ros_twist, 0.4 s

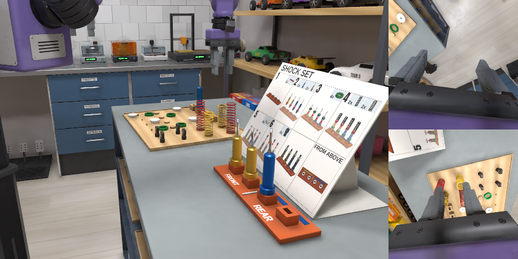R 388 -515 1061, 0 0 -100, -75 67 0, 37. L 490 166 1153, 0 0 -100, 0 100 0, 94. Base. Camera -593 -950 1220, 83 45 -31, 48 -88 0

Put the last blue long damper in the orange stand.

right_twist: {linear: {x: 0.184, y: 0.148, z: -0.003}, angular: {x: -0.01, y: 0.01, z: 0.02}}
right_gripper: {position: 0.037}
left_twist: {linear: {x: 0.000, y: 0.000, z: 0.000}, angular: {x: 0.00, y: 0.00, z: 0.00}}
left_gripper: {position: 0.094}
cmd_vel: {linear: {x: 0.000, y: 0.000}, angular: {z: 0.000}}
